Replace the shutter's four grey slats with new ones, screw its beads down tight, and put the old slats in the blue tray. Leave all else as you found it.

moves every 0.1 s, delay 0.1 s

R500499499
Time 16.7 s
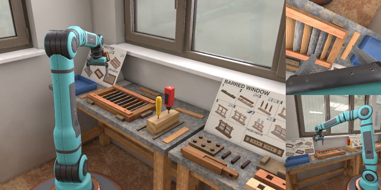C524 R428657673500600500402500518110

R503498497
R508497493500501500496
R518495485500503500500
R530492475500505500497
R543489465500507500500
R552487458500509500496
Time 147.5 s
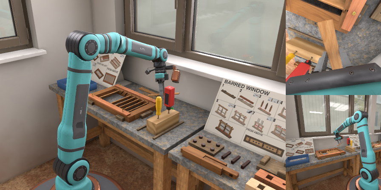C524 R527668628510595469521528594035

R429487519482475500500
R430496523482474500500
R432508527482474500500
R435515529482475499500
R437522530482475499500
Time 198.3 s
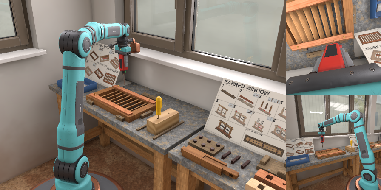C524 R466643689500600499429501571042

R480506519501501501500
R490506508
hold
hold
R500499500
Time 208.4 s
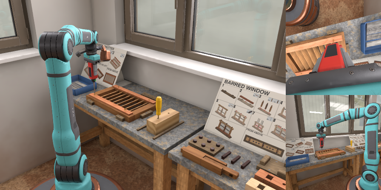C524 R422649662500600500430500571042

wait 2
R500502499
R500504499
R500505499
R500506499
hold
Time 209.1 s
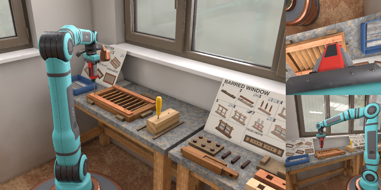C524 R422649663500600500430500571042

R500507499
hold
R500507499
R500507499
R500508499
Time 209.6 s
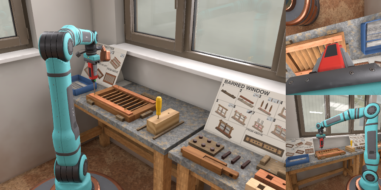C524 R422649663500600500430500571042

hold
R500508499
hold
R499508499
hold
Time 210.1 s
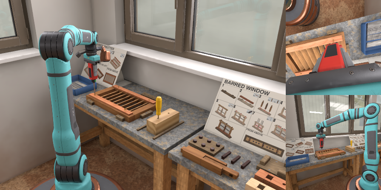C524 R422650663500600500430500571042

hold
R500507499
R500507499
hold
hold
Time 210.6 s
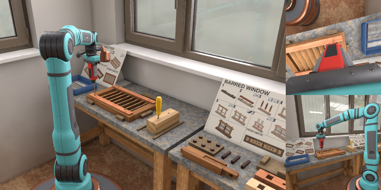C524 R422651663500600500430501571042

hold
hold
hold
hold
hold
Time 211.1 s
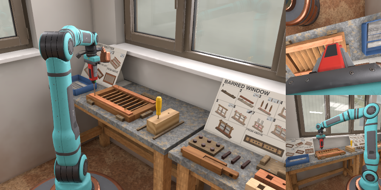C524 R422651663500600499430501571042

hold
hold
hold
hold
hold
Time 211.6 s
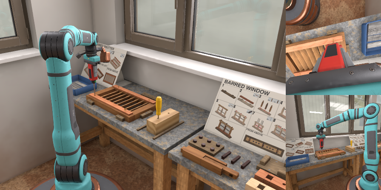C524 R422651663500600500428501570042

hold
R500500499500499501500
R500497499500496501500
R500492498
R500487497
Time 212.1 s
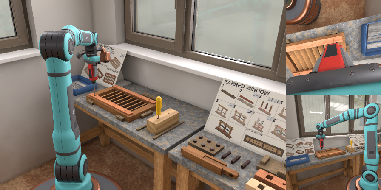C524 R422651663500600499427500568042

R504485494
R510489489
R521492479
R531493467500501500500
R542492455
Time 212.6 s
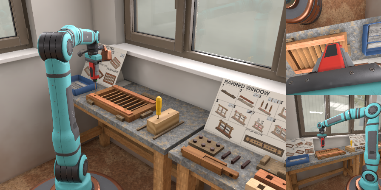C524 R426648659499600499426500567042

R549491448500502499500
R553492444
R555491443500502499500
R555492442
R556491442500502499500
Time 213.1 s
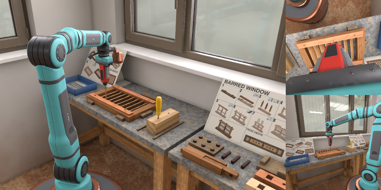C524 R448645636499600500428499569042

R556491441
R555491442499502499500
R551492446
R545494453499502499500
R532500466
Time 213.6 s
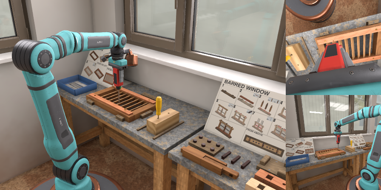C524 R469643615499600500430500571042

R519506478
R509507489
hold
hold
hold
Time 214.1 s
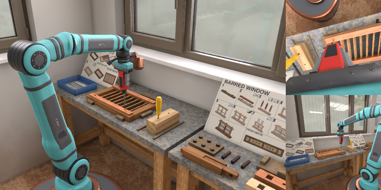C524 R474645609500600499430501571042

hold
R500506500
R500514501
R500517501
R499514500
hold
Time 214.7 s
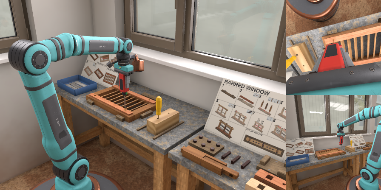C524 R475649610500600499430501571042

R500505499
R500506500
hold
R500507500
R500507499
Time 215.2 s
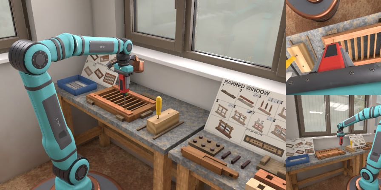C524 R474649610500600499430501571042

R500507499501500500500
R500507499
R500507499
R500507500
R500507500
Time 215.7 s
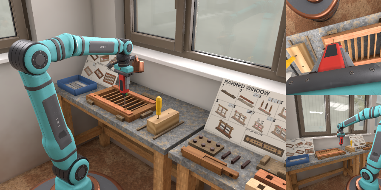C524 R475650610500600499430500571042

R500507500
R500507499
R500507499
R500507499
hold
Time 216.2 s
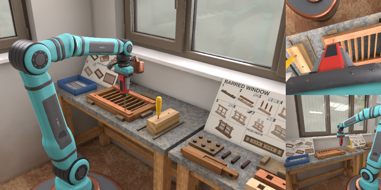C524 R475651610500600499430500571042

hold
R500506500
hold
hold
hold
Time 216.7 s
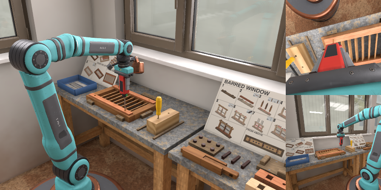C524 R475651610500600499430501571042

hold
R499504499
hold
hold
hold
hold
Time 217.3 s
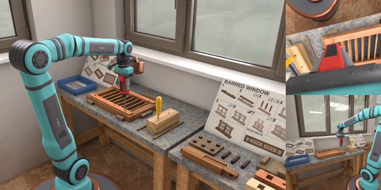C524 R475651610500600499429501570042

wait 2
R500501499501499500500
R500497499501496500500
R500492499
R501487499500497500500
R506486497
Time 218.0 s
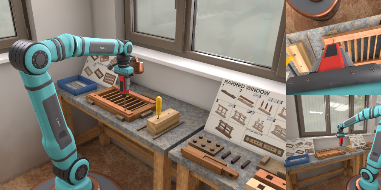C524 R475651610500600499427500568042

R513489494
R529492490500500500500
R544492485500501500500
R559490479500502500500
R569489475
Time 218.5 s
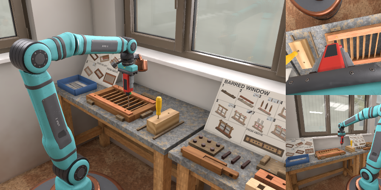C524 R482648607500600499426500568042

R575488473500502499500
R577488472500502499500
R578488472500502499500
R577488472500502499500
R572489474499502499500
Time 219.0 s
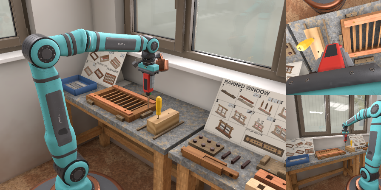C524 R515643597499600500428499570042

R564491477499502499500
R546498483
R528504489
R513506494
R504502497
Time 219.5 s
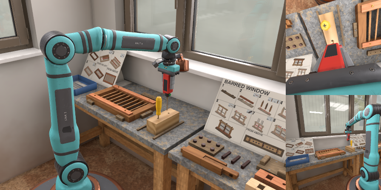C524 R535642590500600499430500571042

hold
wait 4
R498498500
hold
hold
hold
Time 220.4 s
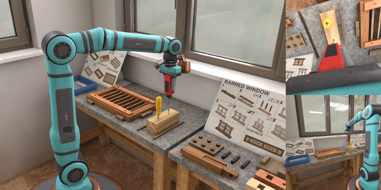C524 R536644589500600499430501571042

hold
R499502500
R500507500
R500516500
R500524500
R499533500
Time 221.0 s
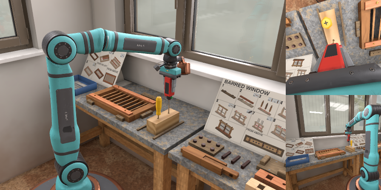C524 R536647590500600499430501571042

R499537500
R499533499
R499524499
R499513499
R498506499501500500524
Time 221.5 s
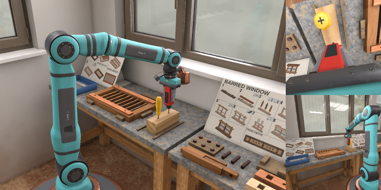C524 R536660590500600499430500571042

hold
hold
hold
hold
hold
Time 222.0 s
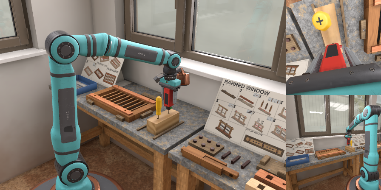C524 R536662590500600500430500571066

R499494499498500501505
R499489499496500504511
R499486499491500508500
R499485499487500513500
R499487499482500519500
R499491499478500524503
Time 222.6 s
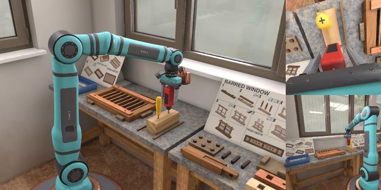C524 R536658590493599492430500571077

R499503499475500526500
R499516499474500527500
R498531498478500522500
R497539497483500517500
R499536494490500510500
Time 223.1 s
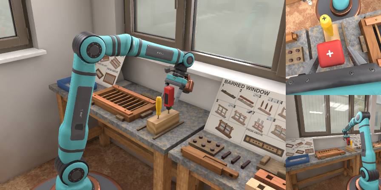C524 R536661590462584462430500571080

R502527491
R506515489498500502500
R508507489
R507502492
hold
